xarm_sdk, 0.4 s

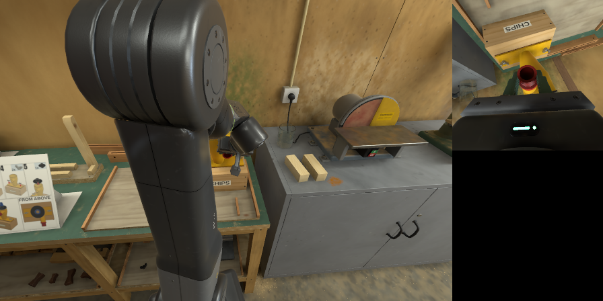R 470 -197 279, 68 7 -73, 18 95 26, 35. Base. Camera -86 -26 729, 76 -23 -60, -29 -96 0
arm.set_servo_cartesian([470.3, -197.3, 279.4, 160.4, 39.3, 156.4])
arm.set_gripper_position(271)
base.move(0.0, 0.0, 0.0)

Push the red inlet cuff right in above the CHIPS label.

arm.set_servo_cartesian([470.2, -197.0, 281.1, 170.7, 37.5, 162.4])
arm.set_gripper_position(194)
